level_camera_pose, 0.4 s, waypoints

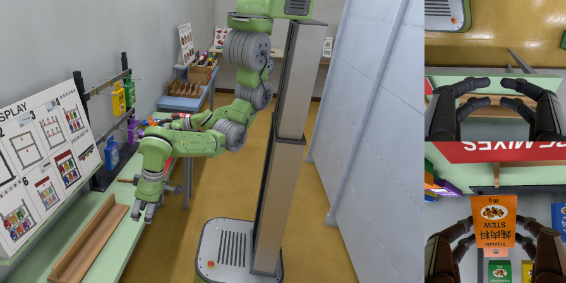R -231 570 1163, -93 34 14, -15 1 -99, 65, tips 19 -41 147, 18 40 147, -18 40 146, -18 -41 147. L -164 585 621, -17 99 2, -14 0 -99, 15, tips 18 15 130, 18 -15 131, -18 -15 131, -18 16 131. Base. Camera 698, 3 47 88, 100 -6 0
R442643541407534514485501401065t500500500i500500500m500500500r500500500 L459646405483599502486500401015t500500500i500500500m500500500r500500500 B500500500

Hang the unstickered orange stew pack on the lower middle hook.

R434642517401502514486501401050t500515498i500477496m500476496r500523496 L459646405483599502486500401014
